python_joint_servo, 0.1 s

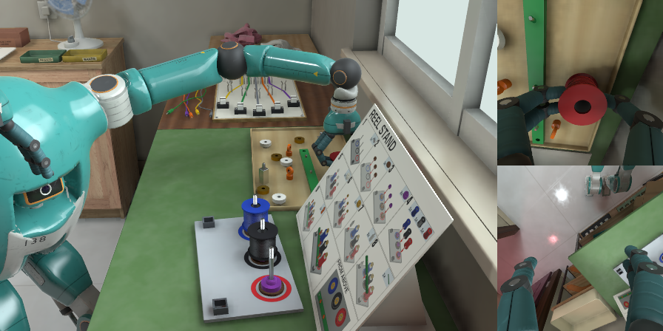R joints 163 85 -83 111 132 -111 -23, 379 -223 280, 0 0 -100, 0 100 0, 126, tips 0 -75 146, 12 74 147, -12 74 147. L joints 113 90 -80 64 -79 89 41, 572 536 35, 1 0 -100, 76 66 1, 42, tips 0 34 136, 12 -25 130, -12 -26 131. Torso joints 291. Base. Camera 1009 -551 628, -49 74 -46, 84 54 -2
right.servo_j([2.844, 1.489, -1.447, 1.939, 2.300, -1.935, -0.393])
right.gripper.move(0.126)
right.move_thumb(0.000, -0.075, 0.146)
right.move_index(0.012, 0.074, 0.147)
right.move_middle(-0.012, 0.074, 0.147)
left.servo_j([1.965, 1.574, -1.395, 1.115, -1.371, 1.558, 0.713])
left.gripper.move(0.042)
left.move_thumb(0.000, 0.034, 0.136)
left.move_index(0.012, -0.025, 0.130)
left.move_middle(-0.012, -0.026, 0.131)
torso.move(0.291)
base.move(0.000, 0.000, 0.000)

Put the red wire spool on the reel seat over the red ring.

left.servo_j([2.006, 1.573, -1.379, 1.095, -1.385, 1.614, 0.707])
left.gripper.move(0.027)
left.move_thumb(0.000, 0.022, 0.129)
left.move_index(0.012, -0.018, 0.128)
left.move_middle(-0.012, -0.018, 0.128)
